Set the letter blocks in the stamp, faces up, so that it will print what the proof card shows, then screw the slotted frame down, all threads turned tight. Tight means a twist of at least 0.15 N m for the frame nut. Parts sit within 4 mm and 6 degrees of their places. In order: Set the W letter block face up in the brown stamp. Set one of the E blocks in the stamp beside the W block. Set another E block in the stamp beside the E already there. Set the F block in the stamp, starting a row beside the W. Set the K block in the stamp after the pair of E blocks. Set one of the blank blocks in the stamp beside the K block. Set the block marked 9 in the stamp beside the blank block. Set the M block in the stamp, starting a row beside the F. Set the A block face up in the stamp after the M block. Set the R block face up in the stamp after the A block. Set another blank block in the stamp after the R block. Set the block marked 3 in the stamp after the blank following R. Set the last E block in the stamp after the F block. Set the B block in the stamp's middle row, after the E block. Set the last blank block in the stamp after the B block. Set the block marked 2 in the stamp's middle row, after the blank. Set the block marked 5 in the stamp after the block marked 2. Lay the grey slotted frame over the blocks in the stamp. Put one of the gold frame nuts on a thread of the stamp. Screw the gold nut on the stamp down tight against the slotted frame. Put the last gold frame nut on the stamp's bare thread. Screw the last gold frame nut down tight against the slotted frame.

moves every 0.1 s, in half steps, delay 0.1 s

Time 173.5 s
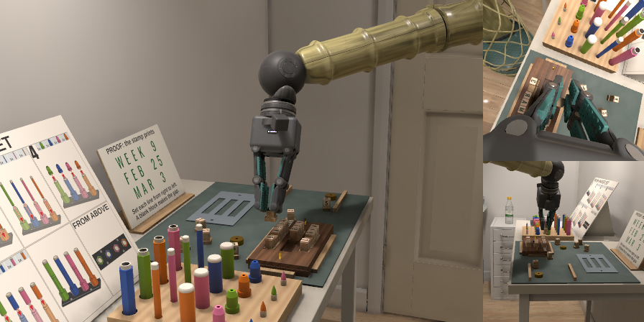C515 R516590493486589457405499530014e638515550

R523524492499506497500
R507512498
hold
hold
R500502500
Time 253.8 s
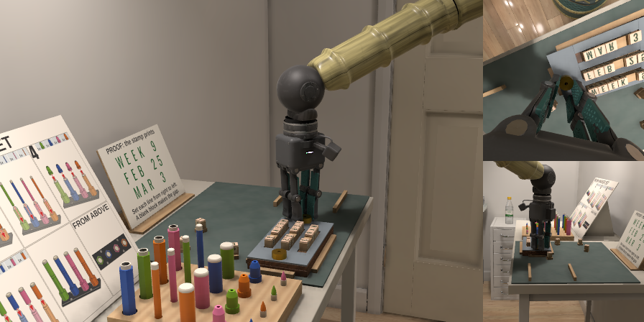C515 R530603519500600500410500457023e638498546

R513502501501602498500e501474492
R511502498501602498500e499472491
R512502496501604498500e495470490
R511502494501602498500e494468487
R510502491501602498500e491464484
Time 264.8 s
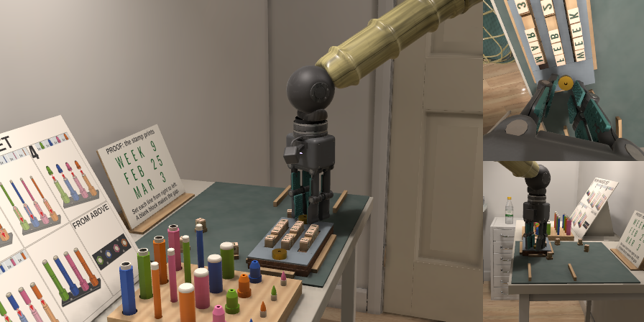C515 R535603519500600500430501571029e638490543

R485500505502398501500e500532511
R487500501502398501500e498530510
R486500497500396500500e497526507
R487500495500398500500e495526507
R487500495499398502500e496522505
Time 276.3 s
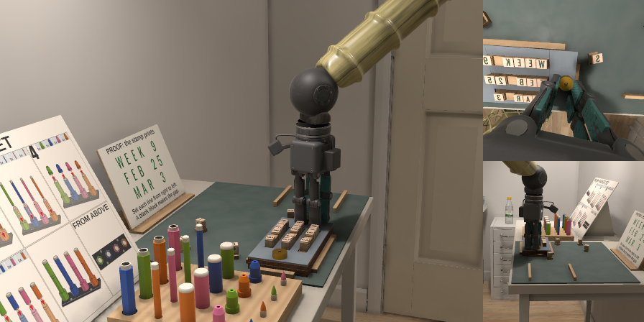C515 R535604514500600500556500583023e632477536

R503500503500476500500
R503500508500444500500e515524517
R502500511500414500500
R499500513500400500500e521538523
R498500512500398500500e519540522
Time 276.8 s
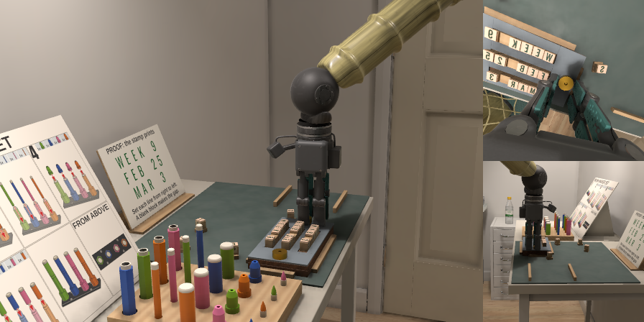C515 R536604515500600500519500598029e635481539

R497500514500398500500e518538520
R493500512500396500500e512538518
R492500510500398500500e509532514
R491500507500398500500e506528511
R489498506500398500500e503528510
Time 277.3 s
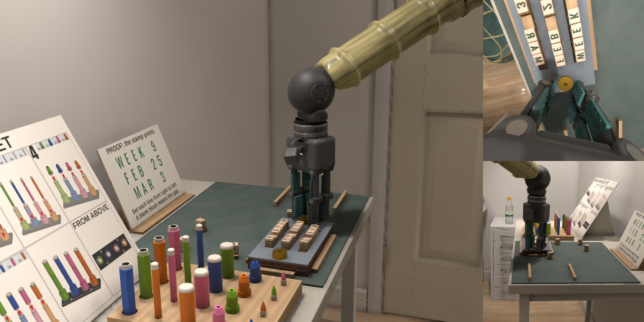C515 R535604519500600500430500571029e639492544

R488500504500398500500e501526509
R485500501499398502500e499526508
R486502497499398502500e497526507
R486500497501398503500e493526506
R489500496502398501500e496522505
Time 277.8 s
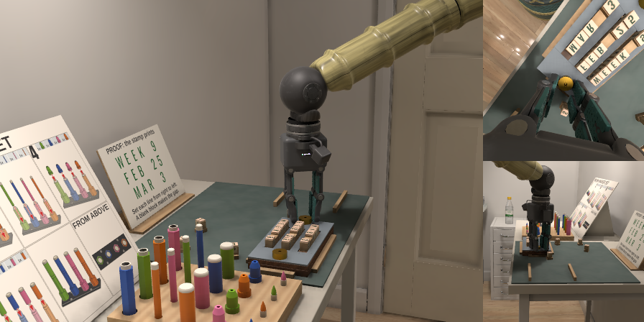C515 R531604520500600499402500482029e639499546

R490500492500400500500e494522504
R491498490500404500492e494520504
R494500493500440500500
R499500497500486500500
R501500503500522500500
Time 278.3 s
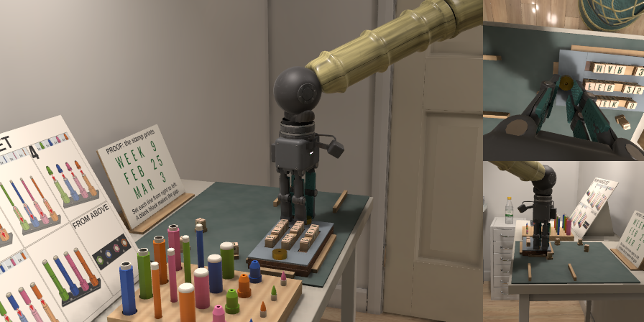C515 R529603518500600500447500415023e637504548

R502500505500546500500
R506500507500572500500e505488498
R510502506500592500500e505490498
R513502505500600500500e506480496
R514502503500602500500e505474493
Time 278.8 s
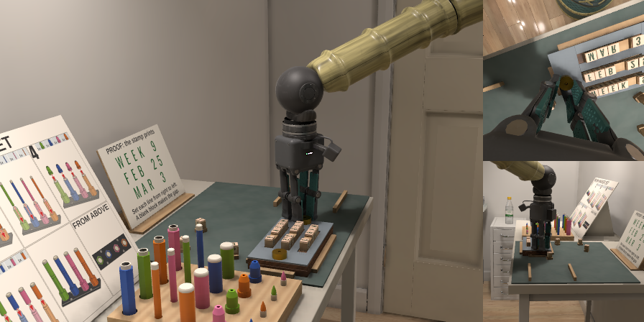C515 R530603519500600500412500452023e638501547

R513502501501602498500e503474493
R513502499501600498500e501474492
R512502496501600498500e499472491
R511502494501602498500e497472490
R512502492501602498500e495472490
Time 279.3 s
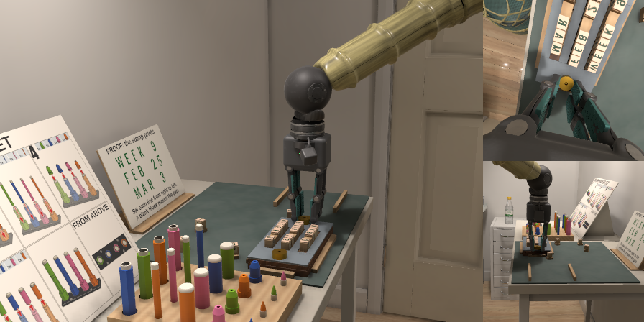C515 R534604519500600500410500544023e639494545

R508502490501602498500e492470488
R506502490501600498500e489466485
R504502489501600498500e485466483
R502502488500602500500e482464480
R501502487500602500500e478466479
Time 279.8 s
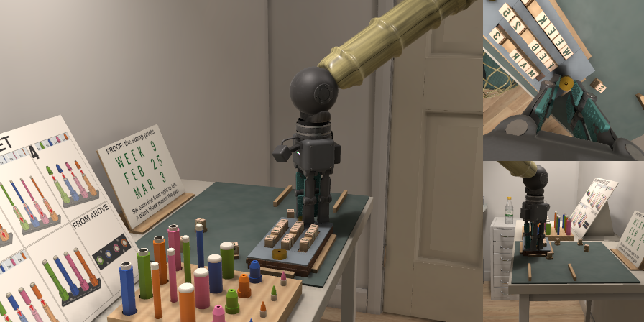C515 R536604517500600500485500599023e637486541

R496502488499602497500e474466477
R497502490499578497500e477474481
R500502496501538498500
R501502498500510500500
hold
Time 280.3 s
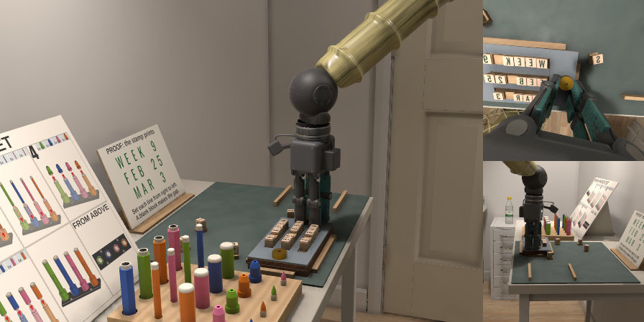C515 R535604514500600500556500583023e632478536

hold
R502500501501492498506
R501500503501482498500
R503500508500450500500e513522516
R503500510500416500500
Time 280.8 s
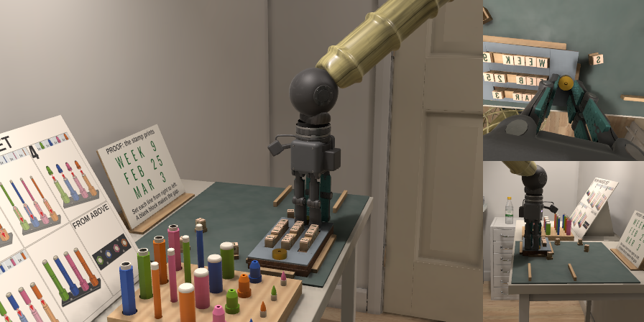C515 R535604514500600500551500586029e632478537

R501500513500400500500e523538524
R499500513500402500492e522540521
R499500508500438500500e514526514
R499500502500482500500e503506503
R501498498500520500500
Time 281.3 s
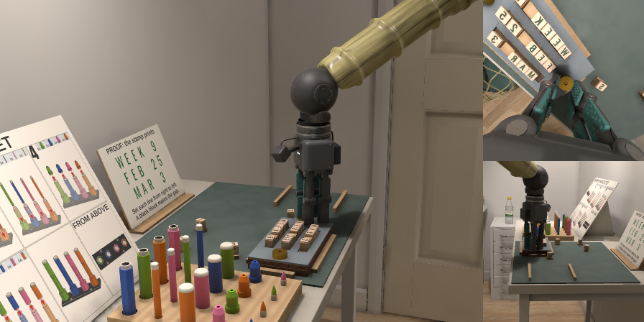C515 R536604517500600500477500597023e637487542

R500498494500544500500e493484491
R501500492500562500500
R499500491500574500500e484474485
R497500490501580498500e480474484
R497500490501578498506e479472481
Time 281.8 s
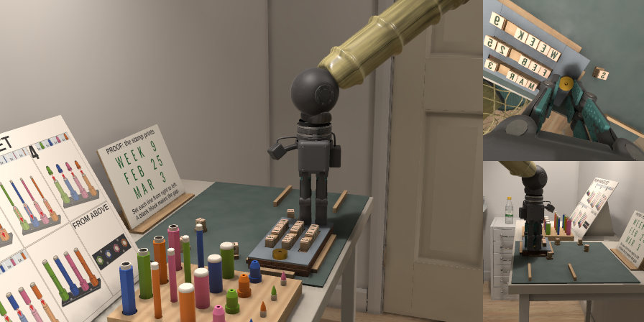C515 R536604515500600500520500598023e635482539

R498500495500546500500
R500498500500504500500
R502498505500456500500
R503500510500418500500e522532521
R502500511500400500500e525540525
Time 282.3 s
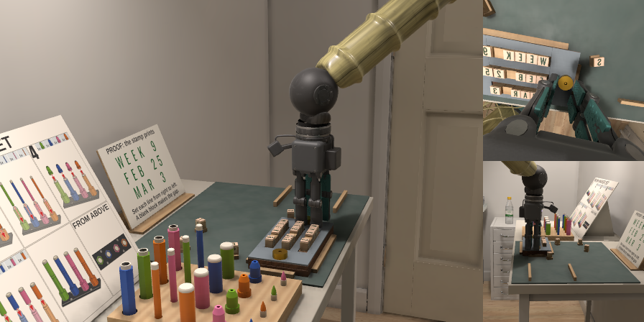C515 R536604515500600500540500592029e633480538

R499500513500398500500e522536521
R497500514500398500500e516536519
R494500510500398500500e512536518
R492500510499396502500e509532514
R490502509500398500500e506528511
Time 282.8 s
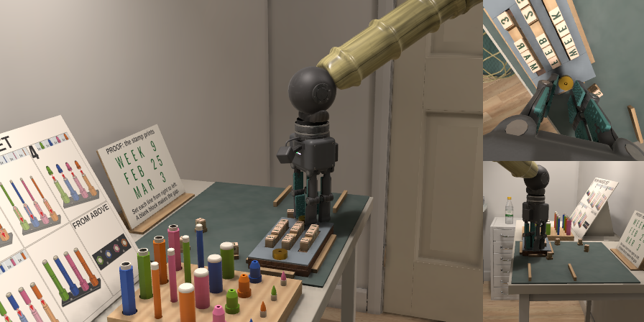C515 R535603518500600500448500586029e638490543

R489500506500400500500e503528510
R488500504500398500500e501528509
R486498503499398502500e499526508
R487502499500396500500e497526507
R486500497502396501500e493526506
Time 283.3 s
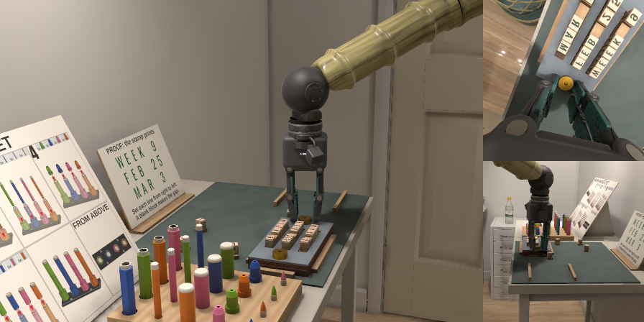C515 R532604520500600500400500506029e639498546

R488500493500398500500e496522505
R488500491499398502500e494522504
R491500490499400502484e497516503
R494500493500432500500e497512503
R497500497500478500500
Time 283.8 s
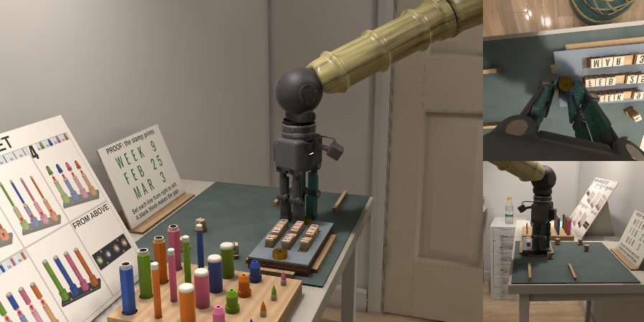C515 R529604518500600500439500421029e638504548

R499500502500518500500
R504500506500548500500e505488498
R506500507500572500500e507488498
R510500506500590500500e508482497
R513500505500600500500e506480496
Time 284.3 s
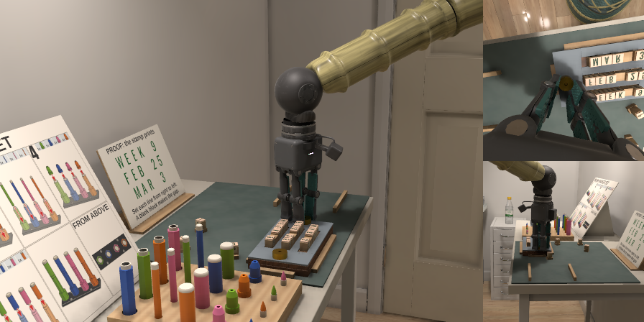C515 R529604519500600500423500436023e638503547

R514500503500602500500e506480496
R513500501500602500500e502478494
R513500499501602498500e501474492
R512500496501602498500e499472491
R511500494501602498500e497472490
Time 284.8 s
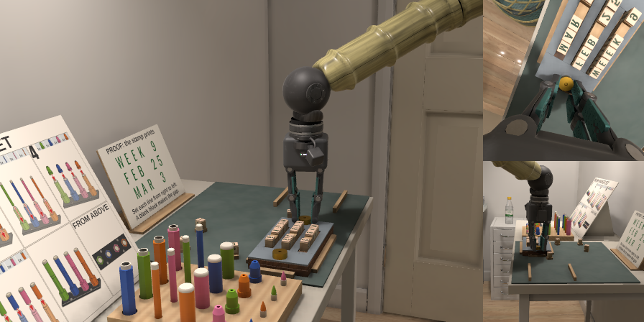C515 R533604520500600500403500526023e639497546

R509500493501604498500e494470489
R507500494500580500500
R503500497500538500500
hold
hold
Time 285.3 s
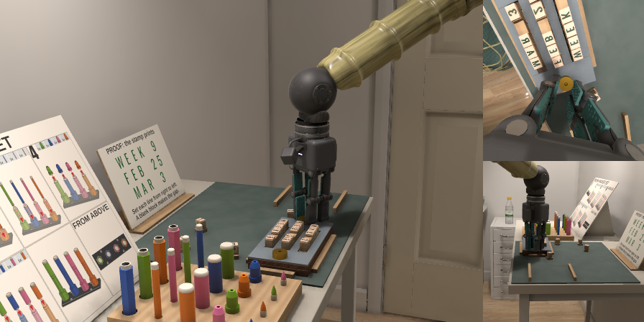C515 R535604518499600500447499585023e639490544

R503500497499528497500
R505500493499558497500e494484493
R504500491500578500500e491480490
R502500488500590500500e487472484
R501500492500566500500e488478487
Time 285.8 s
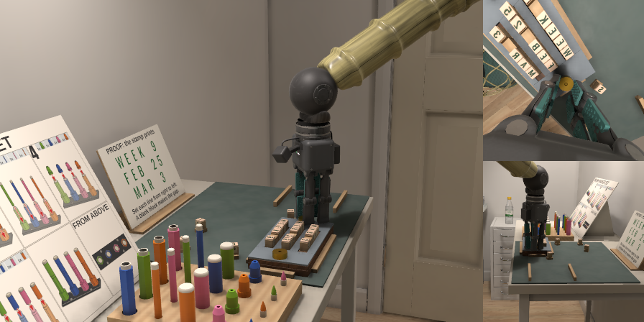C515 R536604517500600500481500598023e637487542

R501500496
hold
hold
R501500498501530498500
R500500494499556497500e487482489
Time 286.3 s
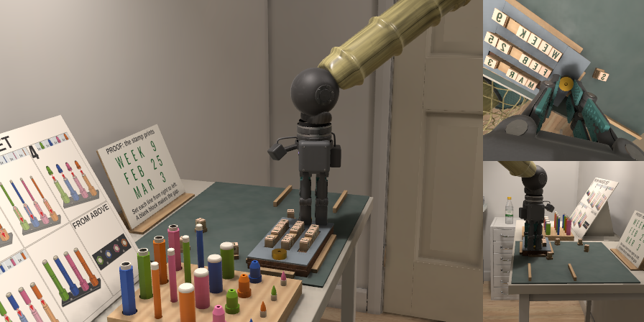C515 R536604516499600500509500600023e636484540

R498500493500552500500
R499500497500536500500
R498500499500520500500
hold
R500500500500504500500
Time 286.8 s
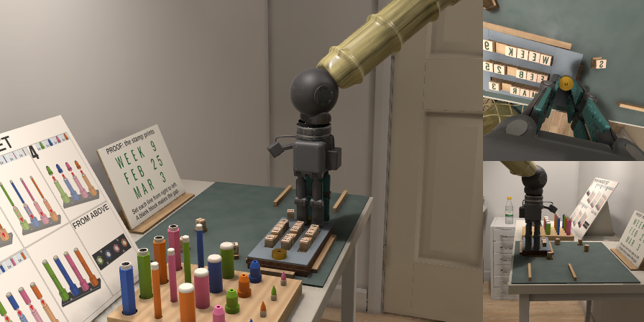C515 R536604514500600500542500591024e633480538

hold
R500500500500502500510
R499500502500496500505
R501500503500484500500e506510507
R502498507500452500500
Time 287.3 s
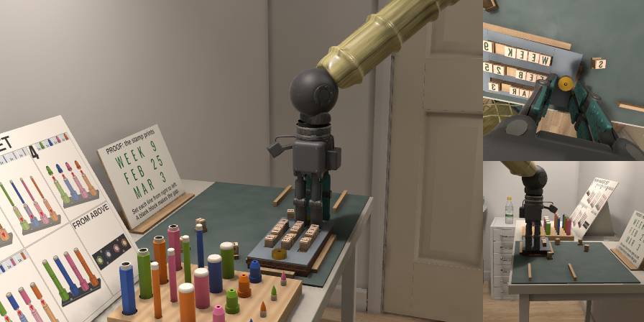C515 R535604515500600500540500592030e633480538

R503500510500418500500e519530518
R500500511500404500500e520536521
R497500514500402500500e518536520
R493500512500400500500e512536518
R492500510500400500500e509530514
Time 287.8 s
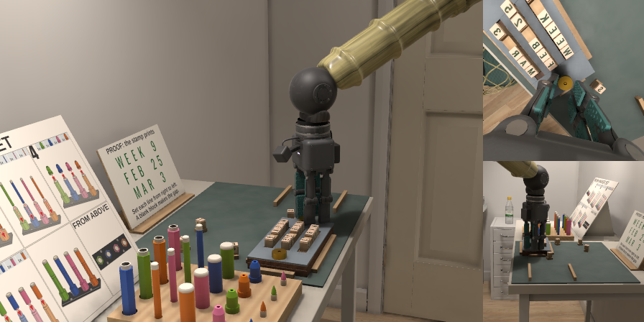C515 R535604518500600500463500593029e638488543

R492500510500400500500e508528512
R491500507499400502484e505528510
R492502503499428502500e503520508
R495498502502468501500
hold
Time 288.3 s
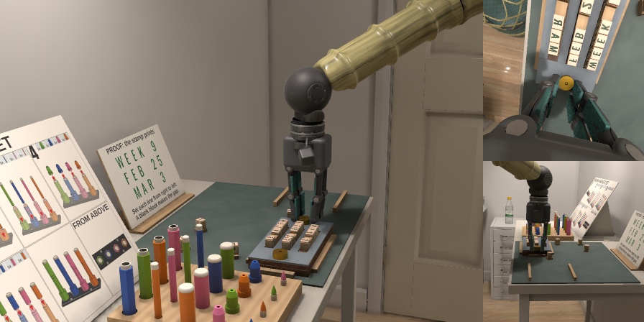C515 R533604520500600500408500539024e639496546

hold
R501498498500504500500
R501498498500512500500
R501498498500514500500
hold
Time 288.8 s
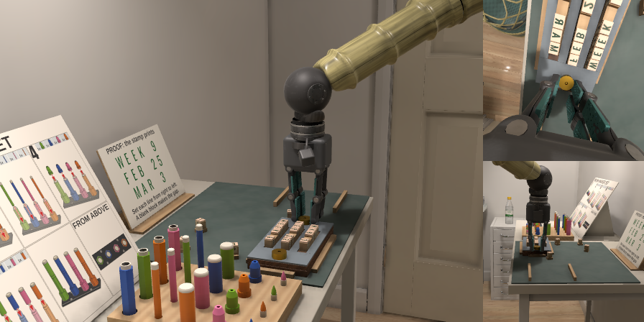C515 R534604520500600500409500542024e639495545

hold
R503498499499530502500e504498500
R505500498499554502500
R503498497500550500500
R501498496501534498500e497492497
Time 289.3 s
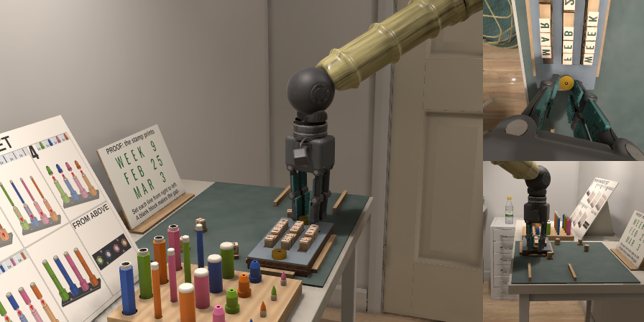C515 R535604519499600500423500563024e639494545

R501498496500518500500
hold
hold
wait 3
R501498498500500500500
hold
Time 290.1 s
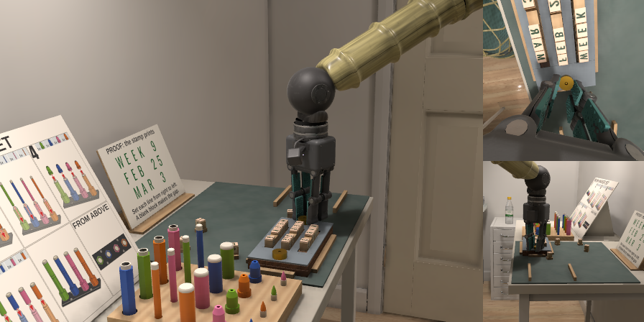C515 R535604519500600500431500572023e639493545

hold
R501498496500526500500
R505498493500554500500
R504498491500568500500e495480492
R503498493500570500500e497482492
R503498497498548499500e498488495
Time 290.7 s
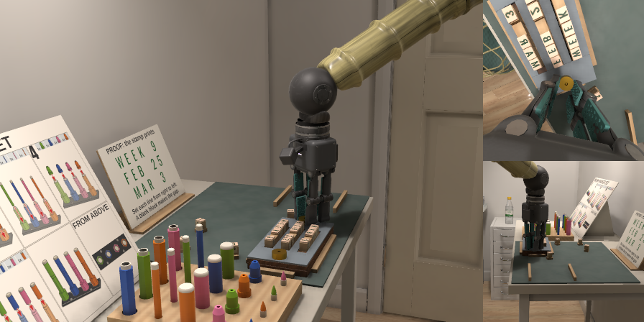C515 R535604517500600500456500590023e638489543

hold
hold
R498496499500502500510
R498496499500502500505
hold
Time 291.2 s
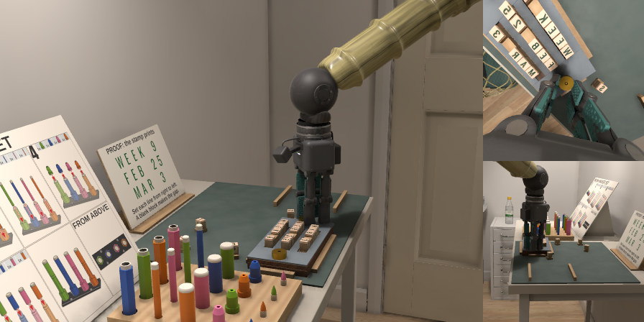C515 R536604517500600500475500597025e638488542

R500500500
hold
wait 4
R500502500
hold
hold
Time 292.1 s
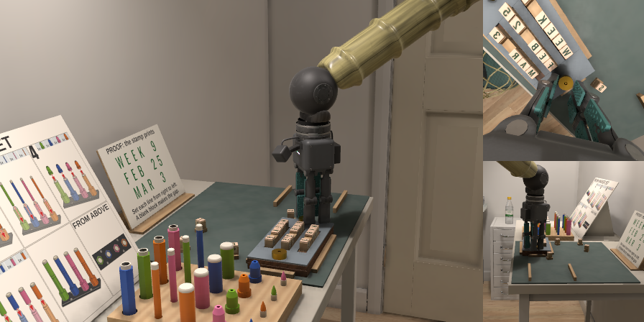C515 R536604517500600500476500597029e638488542

hold
R500476500
R499450497e514476492
R495426485e513464488
R489412468500500500540e507456481
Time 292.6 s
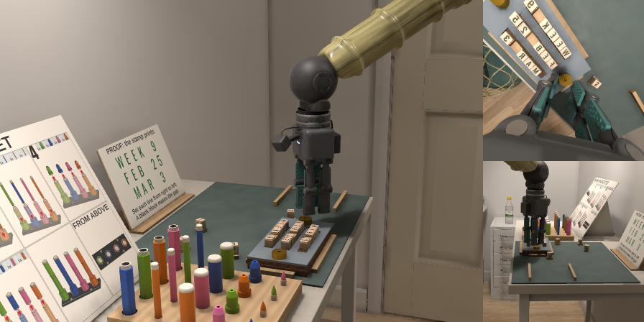C515 R536597516500600500476500597029e639485542

R476404441500500500540e489446472
R470404416500500500540e473442464
R469412415500500500540e469446462
R474428430501500498540e474460468
R481452454498500499528
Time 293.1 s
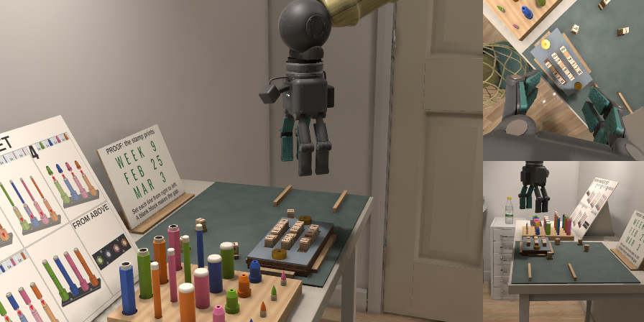C515 R529572498500600501476499597091e636470534

R490472475
R496486488
R498496495500500500500
hold
hold
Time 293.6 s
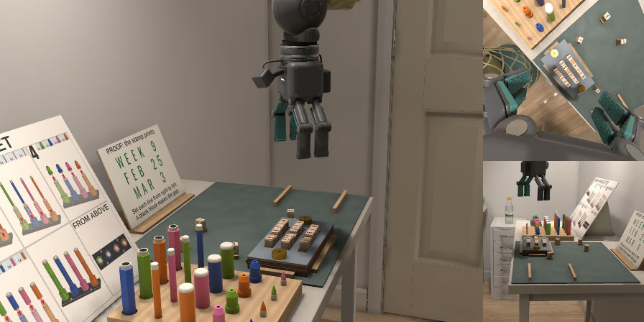C515 R527566493500600500476500597112e633466530

hold
hold
hold
R500500500
hold
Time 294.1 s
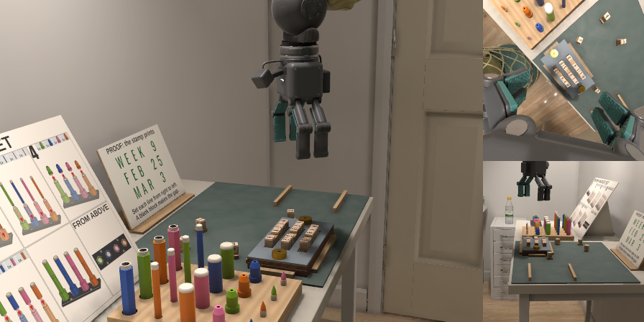C515 R527566493500600500476500597112e633466530

hold
hold
hold
hold
hold
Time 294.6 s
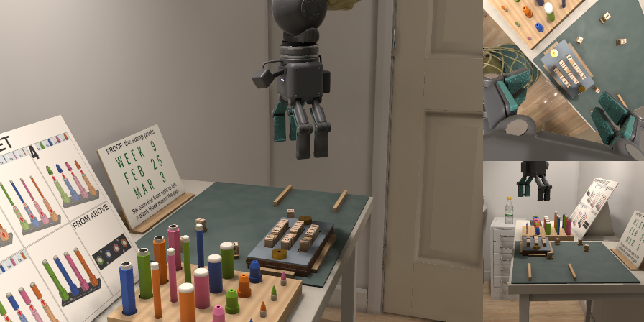C515 R527566493500600500476500597112e633466530

done
